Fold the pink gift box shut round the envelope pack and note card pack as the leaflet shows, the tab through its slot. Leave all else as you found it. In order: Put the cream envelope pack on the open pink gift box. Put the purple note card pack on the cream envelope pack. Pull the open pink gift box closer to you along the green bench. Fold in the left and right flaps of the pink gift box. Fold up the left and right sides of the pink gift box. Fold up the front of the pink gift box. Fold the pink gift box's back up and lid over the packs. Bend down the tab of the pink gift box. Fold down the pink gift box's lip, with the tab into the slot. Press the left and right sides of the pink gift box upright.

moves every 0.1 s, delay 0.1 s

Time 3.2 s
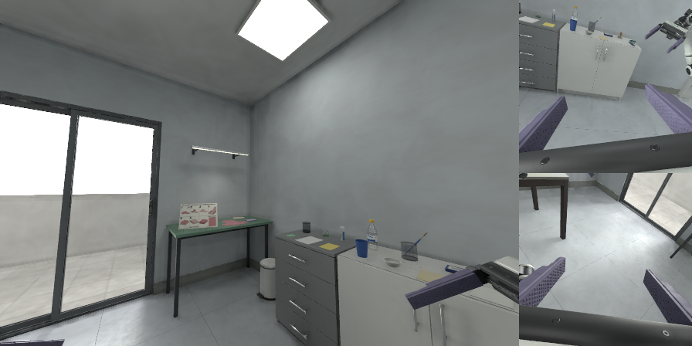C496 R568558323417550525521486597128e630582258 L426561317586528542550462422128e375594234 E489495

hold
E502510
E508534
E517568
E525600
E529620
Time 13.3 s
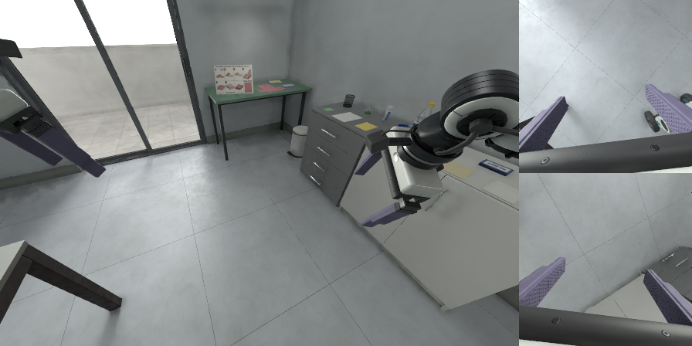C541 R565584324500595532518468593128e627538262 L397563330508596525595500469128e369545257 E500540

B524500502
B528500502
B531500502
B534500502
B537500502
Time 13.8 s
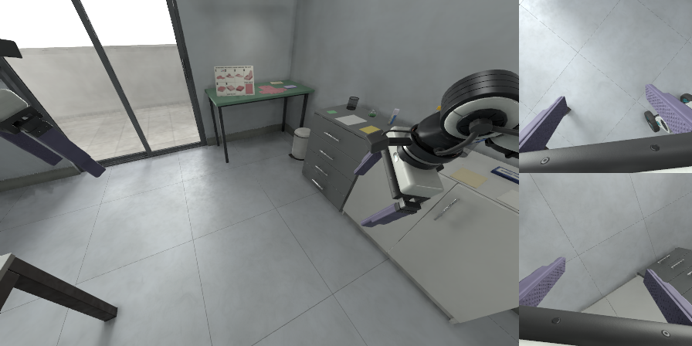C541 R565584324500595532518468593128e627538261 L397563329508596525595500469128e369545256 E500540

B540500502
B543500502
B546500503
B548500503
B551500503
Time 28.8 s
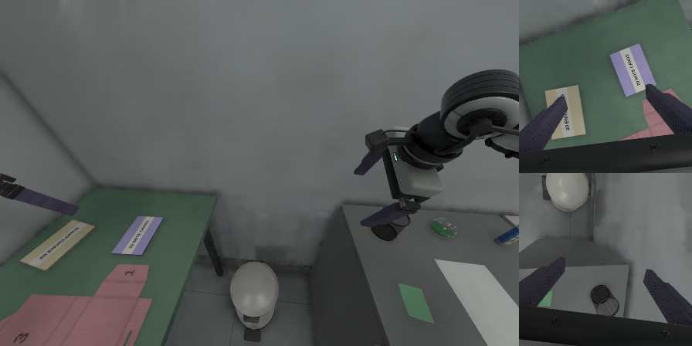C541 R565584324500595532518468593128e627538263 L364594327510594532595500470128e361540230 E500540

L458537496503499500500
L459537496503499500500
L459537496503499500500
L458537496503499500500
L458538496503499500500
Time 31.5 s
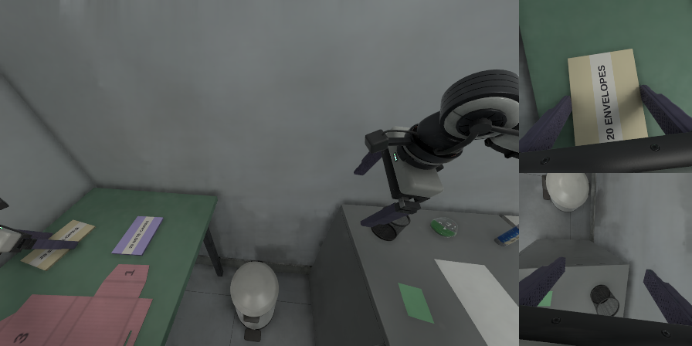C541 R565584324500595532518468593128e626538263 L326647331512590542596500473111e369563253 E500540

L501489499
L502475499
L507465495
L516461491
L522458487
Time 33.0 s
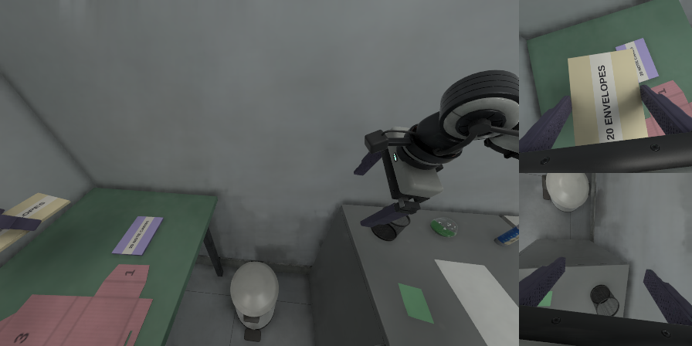C541 R565584324500595532518468593128e626538263 L358587312510590543597501475111e365524211 E500540

L528454484
L529454484500500499500
L527457486
L516473492
L505490497
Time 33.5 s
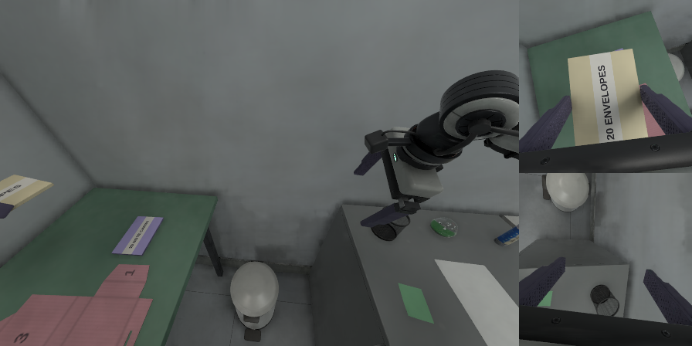C541 R565584324500595532518468593128e626538263 L372564304510590543597501475111e369517201 E500540

L500499500500500499500
hold
hold
B500500505
B500500513
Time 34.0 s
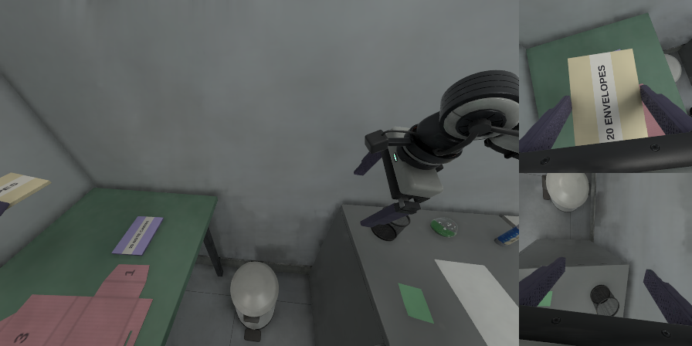C541 R565584324500595532518468593128e626538263 L373564303511590543597500475111e369516201 E500540

B499500522
R499500500 B499500531
B499500540
L499500499 B499500548
B499500555
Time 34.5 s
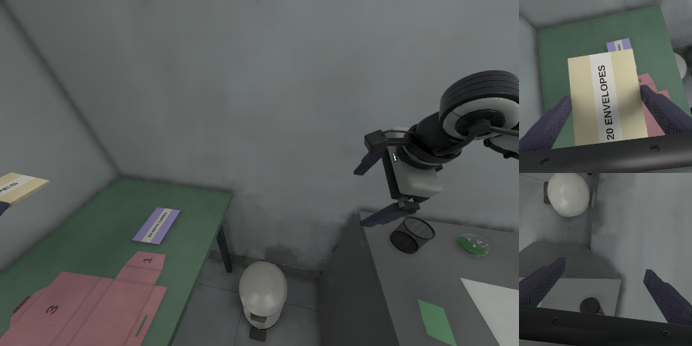C541 R564584324500595532518468593128e627538261 L373564303511590543597500475111e369516203 E500540

R499500500 B498500561
B498500566
B498500571
B498500576
L499500499 B498500579
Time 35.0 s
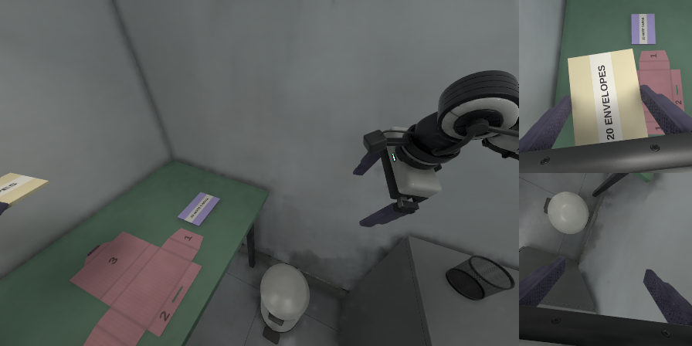C541 R564584324500595532518468593128e628538260 L373564303511590543597500475111e369516204 E500540

R500499500 B498500580
B498499580
B498499580
R500500500 B498500579
B498500577
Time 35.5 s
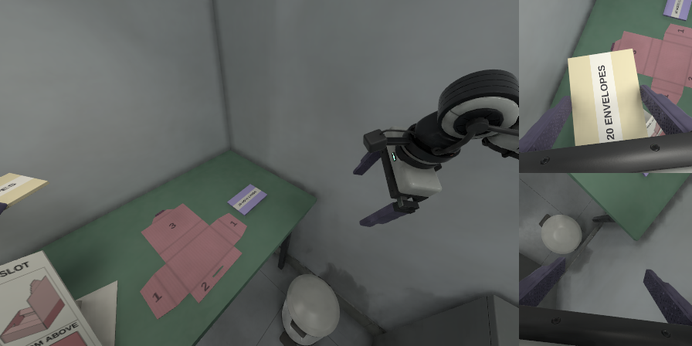C541 R564584325500595532518468593128e628538260 L372564303511590543597500475111e369516204 E500540

L500500500 B498500573
B498500568
B498500563
B499500557
R501500500 B499500550
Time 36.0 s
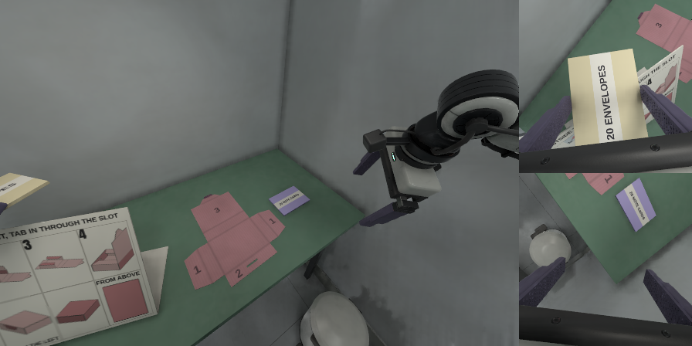C541 R564584325500595532518468593128e627538261 L373564303511590543597500475111e369516203 E500540

L501500501 B499500542
B499500533
R501500499 B499500524
L501500501 B499500516
hold
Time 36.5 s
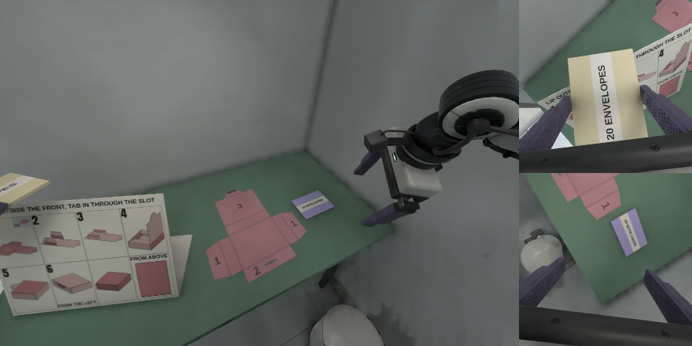C541 R565584324500595532518468593128e627538263 L373564303511590543597500475111e370516201 E500540

hold
hold
L500500501
hold
hold
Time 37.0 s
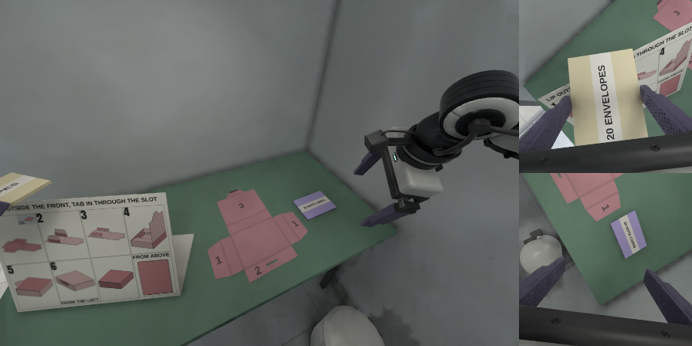C541 R565584324500595532518468593128e626538263 L373564303511590543597500475111e369516201 E500540

L500499500
hold
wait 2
Le498504501
Le495513502
Le493519504
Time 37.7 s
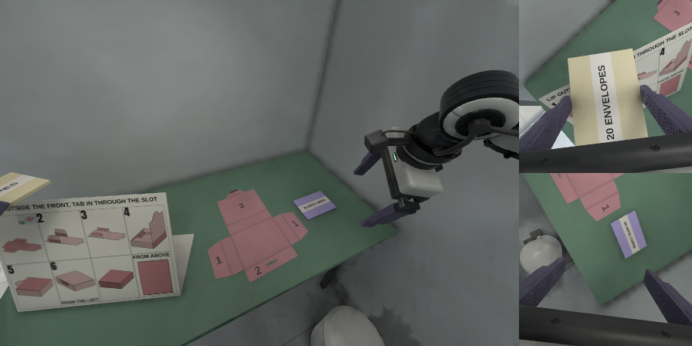C541 R565584324500595532518468593128e626538263 L373564303511590543597500475111e369517201 E500540

Le493520504
Le493520506
Le494518507
Le495517507
R499504503499499499500 L505501500e496515506
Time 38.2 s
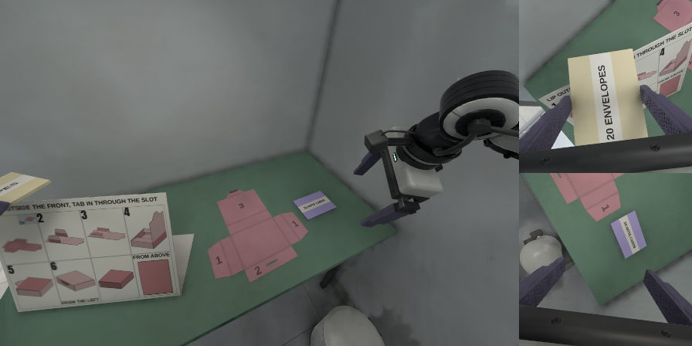C541 R565584324500595532518468593128e626538263 L373563303511590543597500475111e366527203 E500540

R495517515497495495500 L525502501500503500500e497509506
R492531526495490492500 L544504501500506500500e498503507
R491537531494488491500 L553505502500507500500e497503510
R492537532495488490500 L554505501500507499500
R491536533495488490500 L554505501500507499500
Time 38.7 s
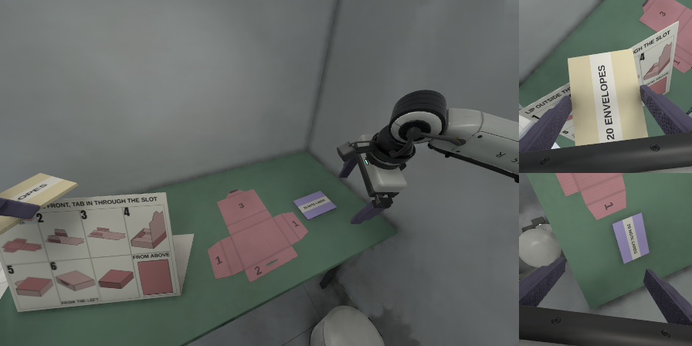C541 R562596334506596526503474597128e619541274 L389565304513590542595501469111e364532207 E500540

R491535533495488490500 L553505501499507499500
R492534534495488490500 L553505501499507499500
R492534535495489490500 L553505502500507499500
R492533535495489490500 L551505505500507499500
R493533535496488491500 L550505509500507499500
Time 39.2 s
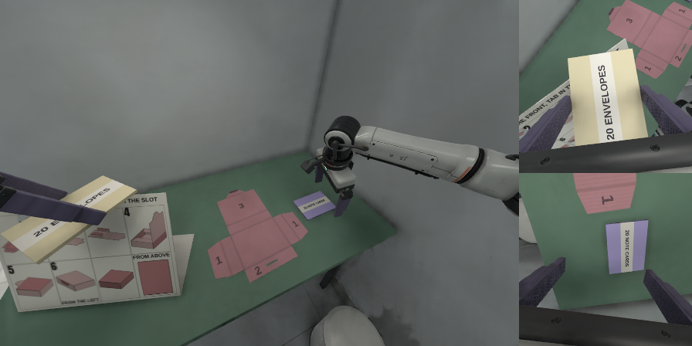C541 R558615352519597517478487597128e600546290 L418568304518590540591500458111e361537224 E500540

R493533536496487491500 L550505512500507500500
R495533535496489491500 L551504514500506500500
R503537524498494494500 L553506512500506499500e523511561
R509537512 L554508508501507499500
R508523504501499500500 L553510504501507500500
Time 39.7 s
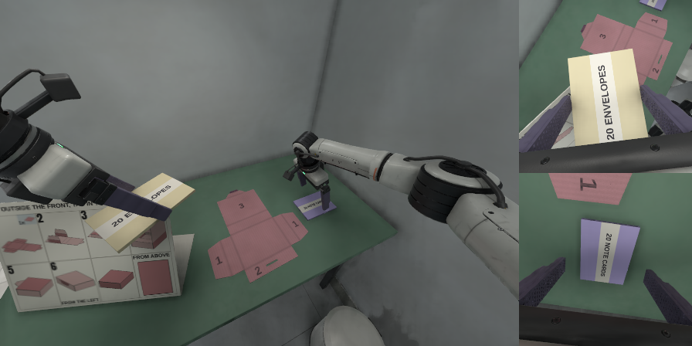C541 R556633369532594513460501591128e575554299 L446571310523590537585500447111e370546259 E500540

R503507501 L549514502500507500500
L543518500500507499500
R500500500 L538522499500508499500
L534526498500508499500
L530529501500509499500
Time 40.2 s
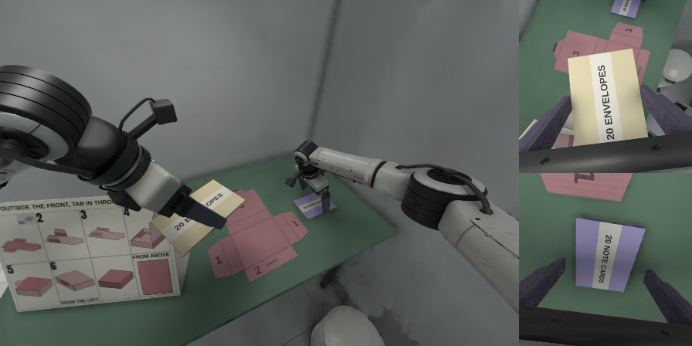C541 R558639370531594514459501591128e574557299 L471579311528590533577500436111e385551280 E500540

L527533508501509499500
L525536515501509500500
L523539519500509500500
L521541521500509499500
L519543521501509499500
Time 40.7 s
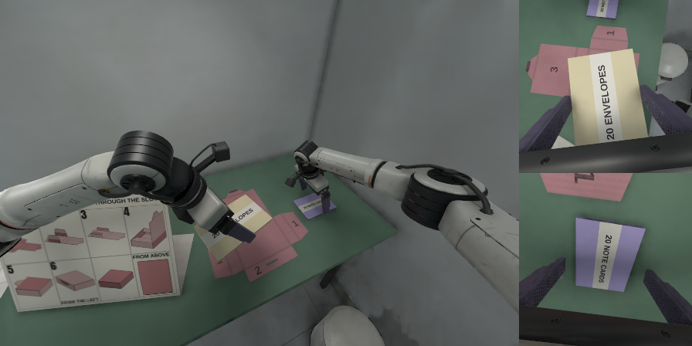C541 R558639370531594514459500591128e574557299 L486598316533590528565500424111e394562285 E500540

L519543521501509500500
L519543522500509500500
L518543522500509499500
L518543521501509499500
L516539519501508500500
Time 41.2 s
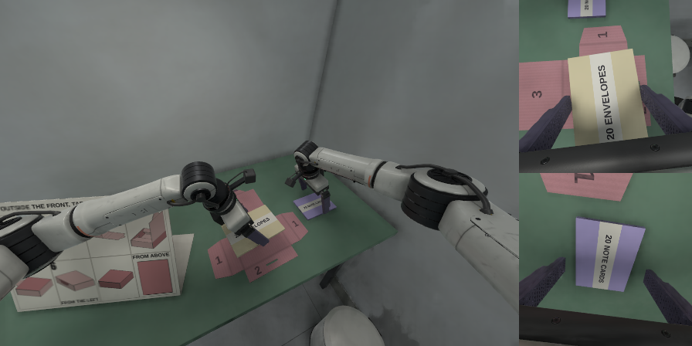C541 R558639370531594514459500591128e574557299 L497622327538590521551499414111e402572286 E500540

L509523512
hold
L499500501501500499500
R500500500
L499499501500500500500
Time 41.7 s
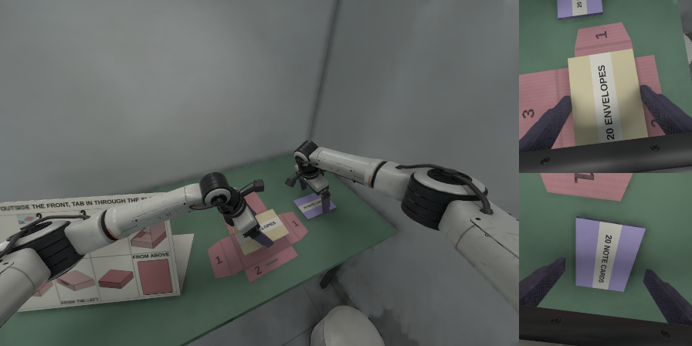C541 R558639370531594514459500591128e575557299 L502633332539590520544500410111e408576287 E500540

L499502500
L500513499
L500524497
L500525498
L499522498
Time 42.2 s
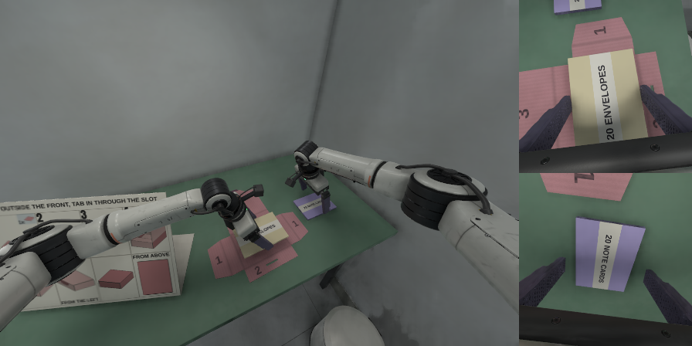C541 R558639370531594514459500591128e574557299 L502637332539590519544500410111e408578286 E500540

L500517499
L500511499500500500517
L500505500
hold
hold
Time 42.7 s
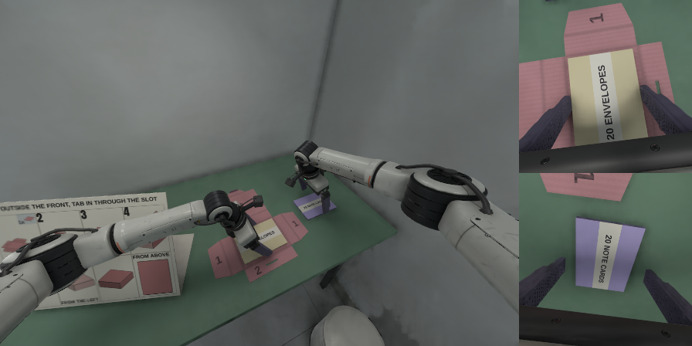C541 R558639370531594514459500591128e574557299 L502646331540590519544500410111e408582284 E500540

hold
hold
L500497500
L500485500
L500474500
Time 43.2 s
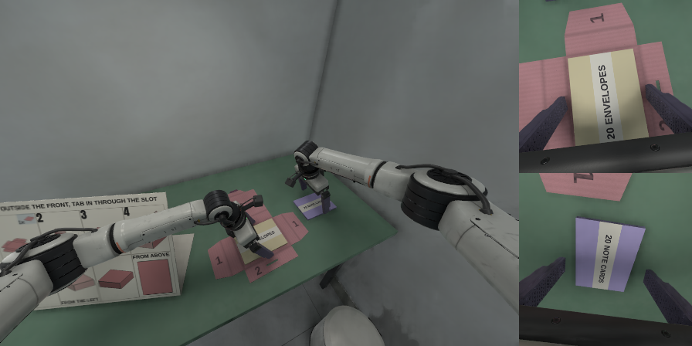C541 R558639370531594514459500591128e574557299 L502645331539590519544500410128e408581284 E500540

L500481500
hold
hold
R500502500
R504510500
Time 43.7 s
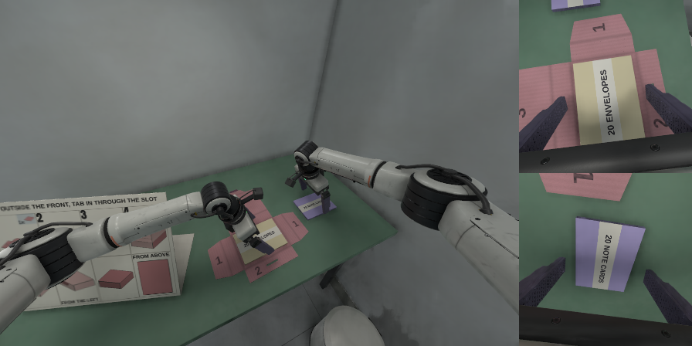C541 R558639370531594514459500591128e574557299 L502639331539590519544500410128e407579285 E500540

R507519500
R507520501
R505515502500500500470
R502508501
hold
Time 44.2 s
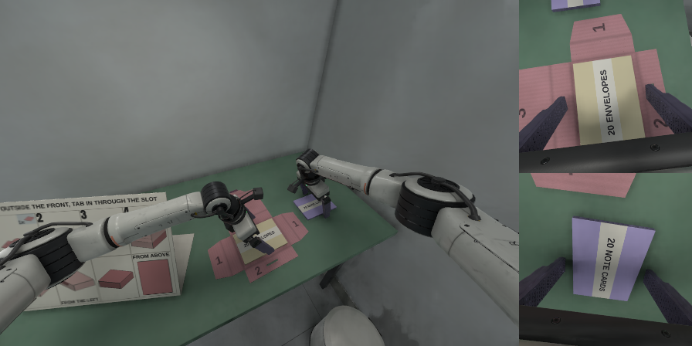C541 R561647371531594514459500591128e573561298 L502639331539590519544500410128e407579285 E500540

hold
hold
hold
hold
R500490500 L489501481499500503460
R498479498500500500490 L477502461497500506460e479495490
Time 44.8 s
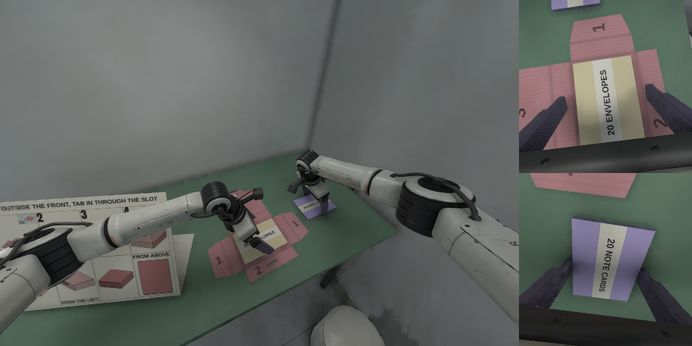C541 R560647371531594514459500591105e573561298 L502639331540590519544500410128e407579285 E500540

R489476493 L472502453496500507460
R479482486 L472502452496500507460
R470489480 L471503452496500507460
R463492475499499500500 L471502453496500507472
R459494472 L472501452496500508500
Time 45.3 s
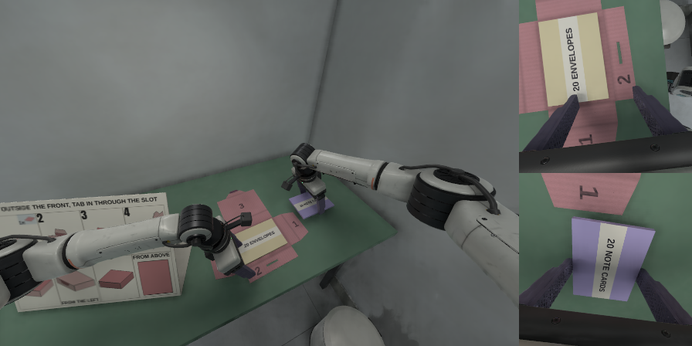C541 R552638365531594515459500591104e576556298 L487640308528595515544500410088e395577278 E500540

R459494472 L472501452496500508500
R460495473 L471500453495500507500
R459495473500499500500 L472500456495500507500
R459495473 L483500472
R460494473 L494501490
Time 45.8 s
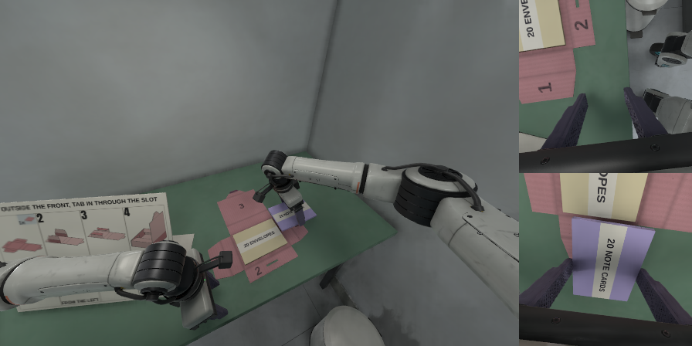C541 R532635352531594515458500591104e570556300 L473640285517598509545500410060e386576270 E500540

R460495473499499501500
R459495472
R459495472
R462495475
R477497485
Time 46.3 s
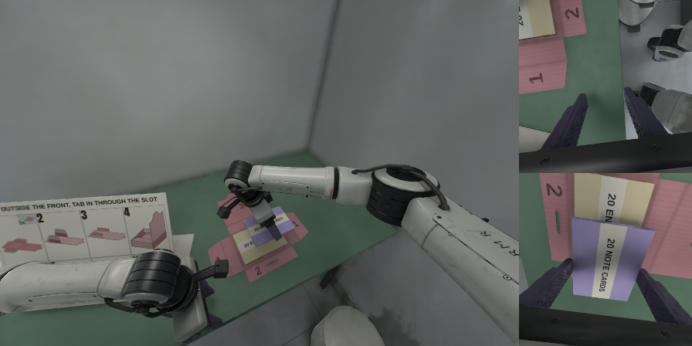C541 R507632335531594515456500590104e556556300 L470640280515599507544500410060e386576269 E500540

R493499495
R500500500
hold
R500502500
R500512500
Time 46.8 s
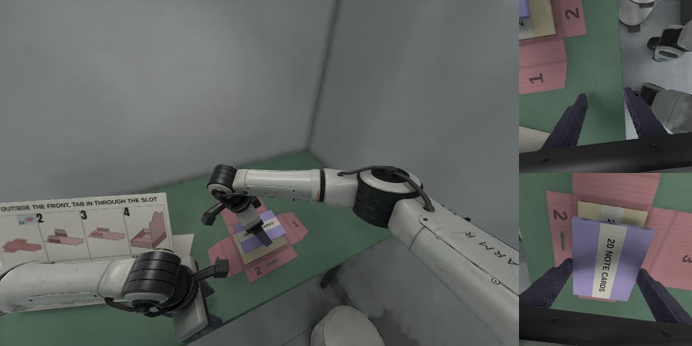C541 R501631332530594515456500590104e551556300 L470640280515599507544500410060e386576269 E500540

R500523499
R500526499
R499522499
R499516500
R500512500500500500516
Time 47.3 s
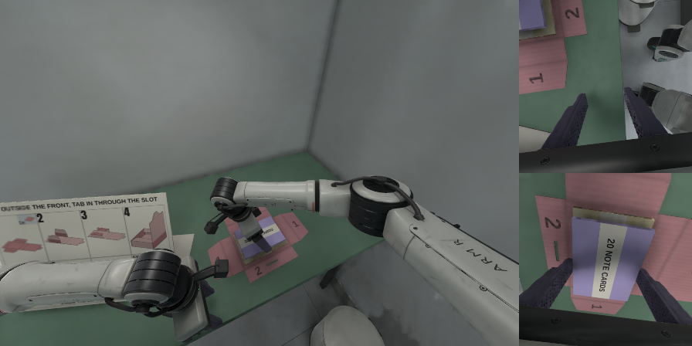C541 R501642331531594515456500590104e550561298 L470640280515599507544500410060e386576269 E500540

hold
R500502500
hold
hold
hold
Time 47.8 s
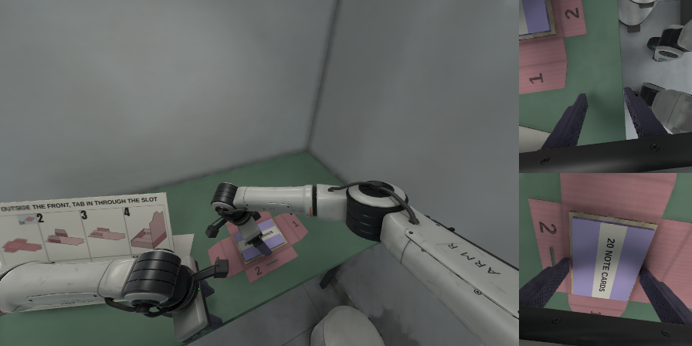C541 R501645331531594515456500590120e549563298 L470640280515599507544500410060e386576269 E500540

R500498500
R500485500
R500474500
R500481500
R500494499
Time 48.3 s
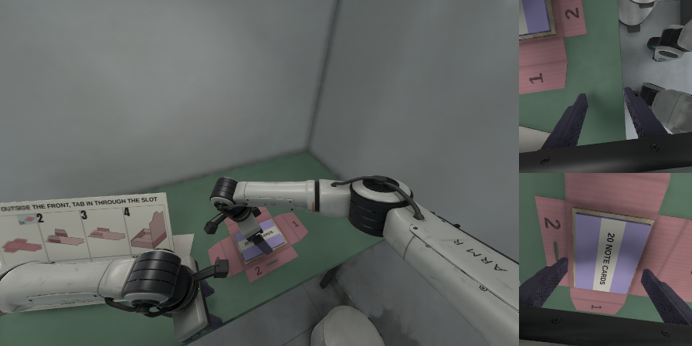C541 R501639331531594515456500590120e550560299 L470640280515599507544500410060e386576269 E500540

L500500500
hold
R503500502500500500460 L499497502500500502500
R521500511498499504460 L492484517497500507500
R541500521496499508460 L484472533494500512500
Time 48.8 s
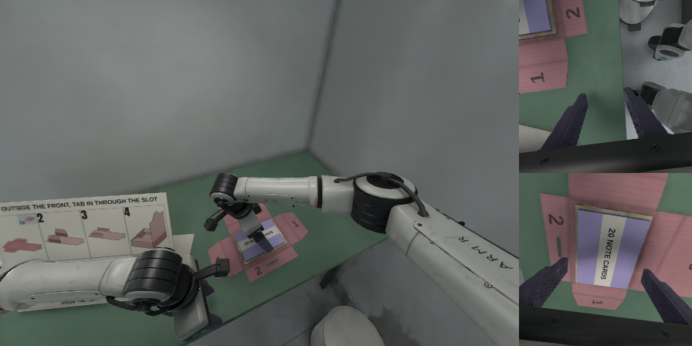C541 R502637332530594514456500590120e551559299 L470639281512599506544500410060e386576270 E500540

R552500525495500511500 L482474541492500515500e521477534
R552500524494500511460 L480486542491500517500
R550499524494500510470 L478503542491500517500e528485528
R550498524495500510500 L479516540492500516500e528487524
R550497524495500510500 L487514526496500511500
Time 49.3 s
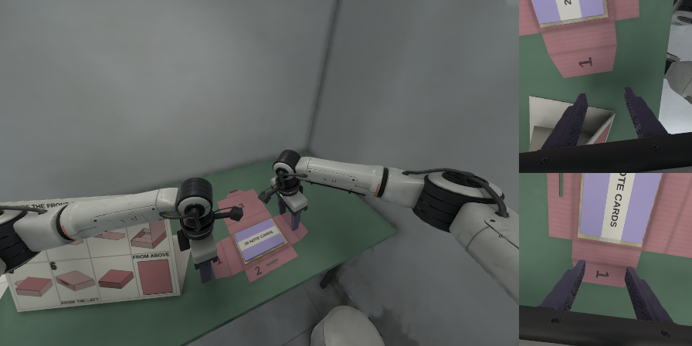C541 R530637345511599505455500589060e579558297 L459632304483598491545499411060e397566286 E500540

R547496523495500509500 L496505509
R529497514497500505500
hold
hold
hold
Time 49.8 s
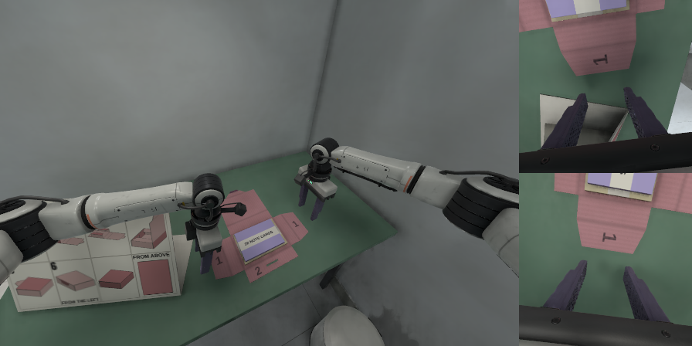C541 R546636352500600499455500589060e591557294 L457635308477597489545500411060e402565289 E500540

R499517497500500500490 L501518498500500500490
R499533495 L502534497
R499532496 L502532499
R499520499 L502519501
R498509499 L503509501
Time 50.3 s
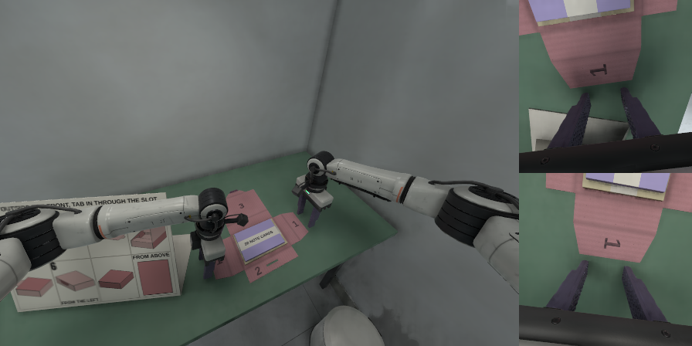C541 R545647351500600499455501589050e589562293 L458646307477596488545500411050e404569288 E500540

R496503498 L504503501
R495501497 L506501503
R495501497 L507501503
R500501496 L509501500
R505501492 L511501495
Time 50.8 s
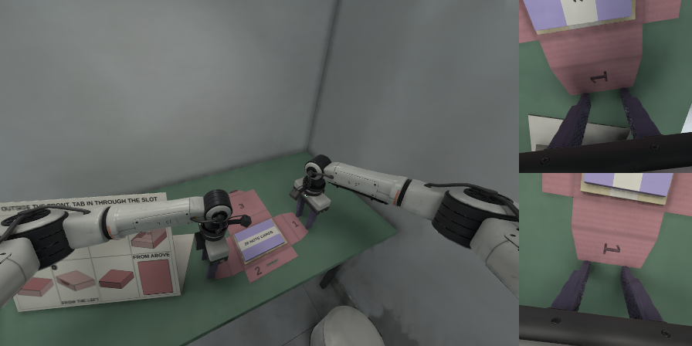C541 R544648350500600500455500590050e589563293 L459647308476596488544500410050e406570289 E500540

R512501486 L517501489
R517501481 L522501484
R521501478 L526501481502500496500
R523501476499500501500 L528502479503500493500
R522501476 L527503480505500490500
